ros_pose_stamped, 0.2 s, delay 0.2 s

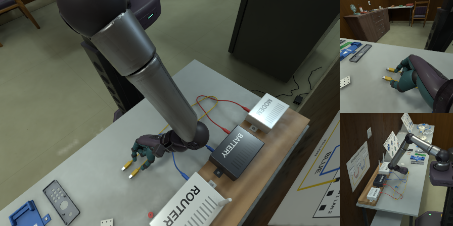R 403 -299 49, -5 -64 -77, -100 7 0, 14, tips 15 26 124, 15 67 125, 6 44 74, -10 40 66, -21 39 60. Base. Camera 621 -338 621, -38 37 -85, 77 63 -7
pose: {position: {x: 0.4032, y: -0.2995, z: 0.0486}, orientation: {x: 0.640, y: -0.689, z: 0.232, w: 0.250}}
gripper: {position: 0.0144}
thumb: {thumb_x: 0.0147, thumb_y: 0.0259, thumb_z: 0.1245}
index: {index_x: 0.0152, index_y: 0.0669, index_z: 0.1254}
middle: {middle_x: 0.0064, middle_y: 0.0437, middle_z: 0.0744}
ring: {ring_x: -0.0101, ring_y: 0.0400, ring_z: 0.0665}
little: {little_x: -0.0214, little_y: 0.0394, little_z: 0.0596}
base: {forward: 0.0000, left: 0.0000, turn_left: 0.000}

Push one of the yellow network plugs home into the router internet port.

pose: {position: {x: 0.4028, y: -0.3043, z: 0.0416}, orientation: {x: 0.640, y: -0.689, z: 0.231, w: 0.250}}
gripper: {position: 0.0145}
thumb: {thumb_x: 0.0151, thumb_y: 0.0258, thumb_z: 0.1243}
index: {index_x: 0.0151, index_y: 0.0671, index_z: 0.1253}
middle: {middle_x: 0.0063, middle_y: 0.0437, middle_z: 0.0739}
ring: {ring_x: -0.0102, ring_y: 0.0399, ring_z: 0.0659}
little: {little_x: -0.0209, little_y: 0.0395, little_z: 0.0594}
base: {forward: 0.0001, left: 0.0000, turn_left: 0.000}
